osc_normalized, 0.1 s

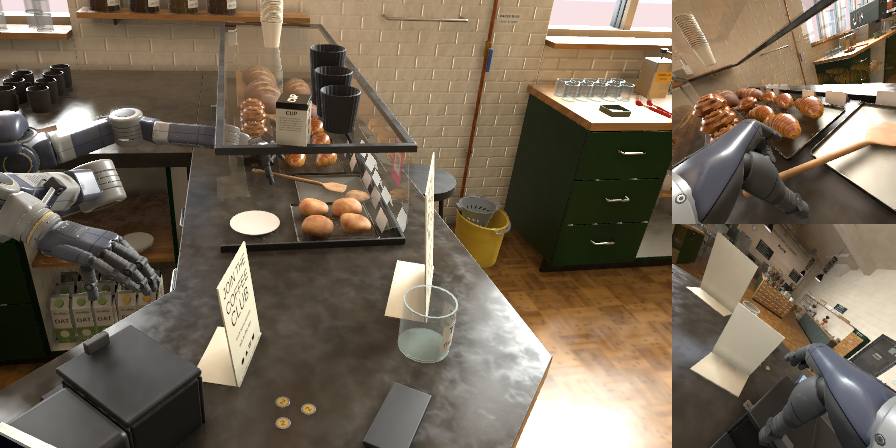R 457 -471 201, 36 -11 -93, 88 -29 38, 96, tips 15 -12 123, 21 106 124, 4 106 125, -13 107 122, -28 104 102. L 769 353 43, 44 13 -89, -36 -88 -31, 70, tips 15 12 123, 15 -103 125, 7 -44 74, -10 -40 66, -21 -40 59. Camera 645 -1258 750, 17 86 -49, 98 -17 5

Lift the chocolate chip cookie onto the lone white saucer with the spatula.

[0.000, 0.000, 0.000, 0.000, 0.000, 0.000, -1.00, 0.000, 0.000, 0.000, 0.000, 0.000, 0.000, 0.000, 0.000, 0.000, 0.000, 0.000, 0.000, 0.000, 0.000, 0.000, 0.000, 0.000, 0.000, 0.000, 0.000, 0.000, -0.32, 0.003, -0.060, 0.005, 0.000, 0.048, 0.013, 0.000, 0.000, 0.000, 0.000, 0.000, 0.000, 0.000, 0.000, 0.000]
